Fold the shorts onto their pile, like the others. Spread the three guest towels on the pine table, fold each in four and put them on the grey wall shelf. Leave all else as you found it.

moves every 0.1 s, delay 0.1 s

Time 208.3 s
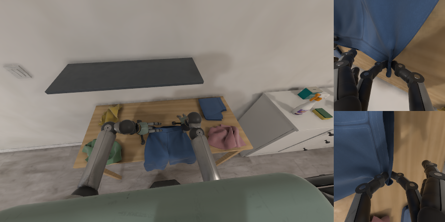C553 R529675350486593535490464593000t500490646i523578645m500506648r477587642e555638242 L473674341536585539409542494000t500511645i523422645m500494648r477421645e425634244 E494552

R499501517502501499500 L498500518
R499501518 L499500520502499501500
R499501520 L498501521503499502500
R499501520501500499500 L498501521503499502500
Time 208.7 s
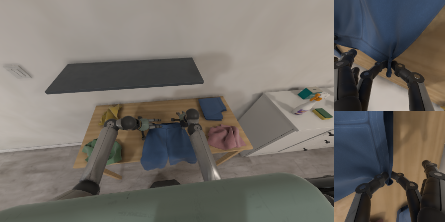C553 R528676357486592536491463592000t500490646i523578645m500506648r477587642e555638248 L472675349535584542409541494000t500511645i523422645m500494648r477421645e425633248 E494552

R498501520502500499500 L498501521
R499501520 L498501521502499501500
R499502520502501499500 L498501522503499502500
R499502519 L498502521503499502500
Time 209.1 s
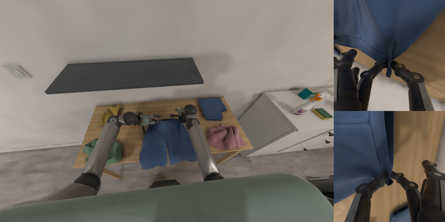C553 R527677367487592538490461592000t500490646i523578645m500506648r477587642e553636256 L471676359533583544408539494000t500511645i523422645m500494648r477421645e425631254 E494552

R499501520 L498501521
R498501520501500500500 L498502520502499501500
R498502520 L498502520502499501500
R499503520502500500500 L497503520502499501500
